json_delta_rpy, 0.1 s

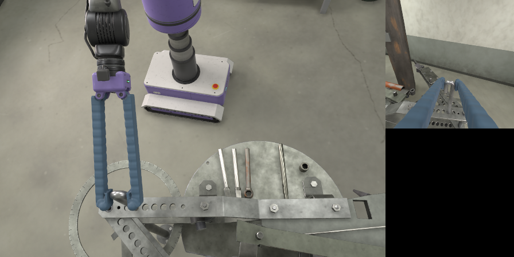R 202 -1038 1194, 19 -84 -50, -98 -22 0, 45. Camera 476 -1116 1894, -18 39 -90, 97 23 -10

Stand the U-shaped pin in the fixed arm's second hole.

{"arm": {"position": {"x": 0.4, "y": 0.1, "z": -1.5}, "grip": 0.18}}
